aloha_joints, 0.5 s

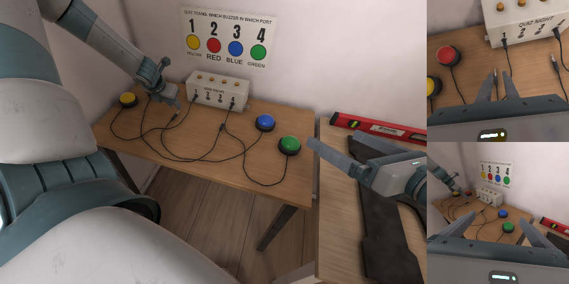R joints 32 13 -23 138 -132 86 12, 537 27 282, 48 78 -39, 81 -57 -12, 128. L joints -36 120 -13 110 44 -20 -90, 531 616 78, 45 14 -88, 29 -96 0, 28. Torso joints 700. Base. Camera 113 52 641, 49 41 -77, 64 -77 0
[-0.630, 2.088, -0.228, 1.925, 0.776, -0.351, -1.566, 0.22, 0.553, 0.230, -0.402, 2.403, -2.301, 1.494, 0.205, 1.00, 0.700, 0.000, 0.000, 0.000]

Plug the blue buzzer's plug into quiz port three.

[-0.504, 2.024, -0.353, 1.995, 0.685, -0.383, -1.571, 0.22, 0.554, 0.231, -0.402, 2.402, -2.302, 1.494, 0.205, 1.00, 0.700, 0.000, 0.000, 0.000]
